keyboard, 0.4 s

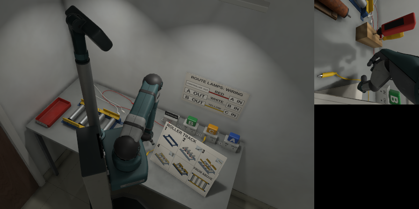R 65 1393 956, 45 89 1, -27 12 96, 21, tips 16 22 106, 17 72 108, 6 43 74. Base. Camera 1473, 5 73 68, 100 -7 0

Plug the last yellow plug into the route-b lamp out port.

> a13 f40 s39 i6 e3
